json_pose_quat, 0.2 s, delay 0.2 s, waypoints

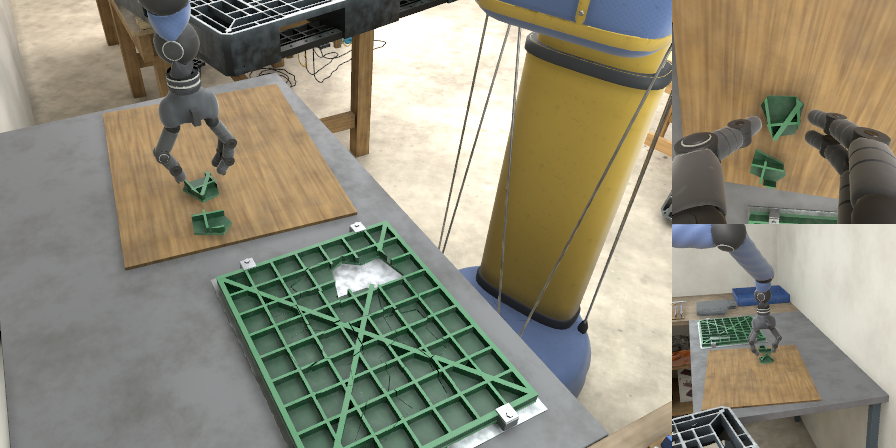R 689 -440 64, 0 0 -100, -95 31 0, 59, tips 0 -41 177, 15 40 178, -15 40 178. Base. Camera 1216 430 754, -55 -52 -65, -68 73 0
{"arm": {"position": [0.689, -0.440, 0.064], "rotation": [0.002, -0.586, 0.810, 0.000], "gripper": 0.059, "thumb": [0.000, -0.041, 0.177], "index": [0.015, 0.040, 0.178], "middle": [-0.015, 0.040, 0.178]}, "base": [0.000, 0.000, 0.000]}

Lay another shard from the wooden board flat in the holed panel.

{"arm": {"position": [0.690, -0.438, 0.044], "rotation": [0.003, -0.591, 0.806, -0.001], "gripper": 0.060, "thumb": [0.000, -0.042, 0.176]}, "base": [0.000, 0.001, 0.000]}
